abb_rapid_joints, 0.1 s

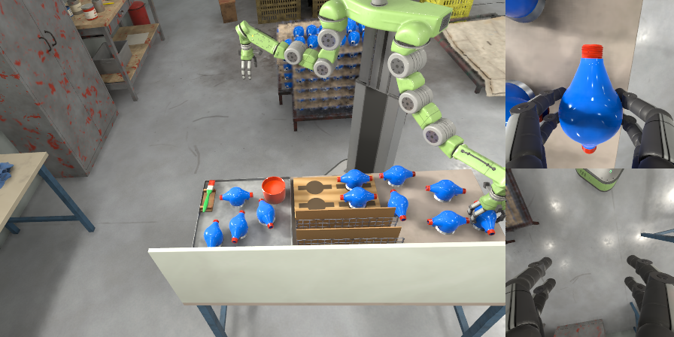R joints 68 9 84 21 117 152 15, 261 -648 285, 0 0 -100, 84 55 0, 111, tips 19 -64 146, 18 64 147, -18 64 147, -18 -64 147. L joints 81 30 16 46 36 -112 -89, 162 725 47, 0 0 -100, -72 70 0, 69, tips 19 43 146, 18 -41 146, -18 -42 146, -18 44 146. Torso joints 719. Base. Camera 1358 822 1396, -38 -57 -73, -74 66 -12
T_ROB_R: MoveAbsJ [68.2,9.3,84.0,20.9,116.9,151.5,15.4], vmax, fine, tool0;
T_ROB_R: g_MoveTo 111.5;
T_ROB_R: Set_thumb [18.7,-63.8,146.4];
T_ROB_R: Set_index [18.4,63.6,146.9];
T_ROB_R: Set_middle [-18.4,63.7,146.8];
T_ROB_R: Set_ring [-18.4,-63.7,146.7];
T_ROB_L: MoveAbsJ [81.1,29.8,15.9,45.7,36.2,-111.6,-89.1], vmax, fine, tool0;
T_ROB_L: g_MoveTo 68.5;
T_ROB_L: Set_thumb [19.2,43.3,146.2];
T_ROB_L: Set_index [18.4,-41.2,146.1];
T_ROB_L: Set_middle [-18.4,-41.6,146.1];
T_ROB_L: Set_ring [-18.4,43.9,146.1];
Set_torso [718.7];
Set_base [0.0,0.0,0.0];

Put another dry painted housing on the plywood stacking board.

T_ROB_R: MoveAbsJ [68.3,9.5,83.7,20.9,117.0,151.4,15.5], vmax, fine, tool0;
T_ROB_R: g_MoveTo 112.3;
T_ROB_R: Set_thumb [18.7,-64.5,146.3];
T_ROB_R: Set_index [18.4,64.2,146.9];
T_ROB_R: Set_middle [-18.4,64.0,146.8];
T_ROB_R: Set_ring [-18.4,-62.9,146.5];
T_ROB_L: MoveAbsJ [80.8,27.0,20.5,48.4,39.6,-117.8,-85.7], vmax, fine, tool0;
T_ROB_L: g_MoveTo 53.9;
T_ROB_L: Set_thumb [18.8,8.5,137.5];
T_ROB_L: Set_index [18.4,10.6,126.1];
T_ROB_L: Set_middle [-18.4,10.8,126.2];
T_ROB_L: Set_ring [-18.4,-11.3,126.1];
Set_base [0.1,0.1,0.0];
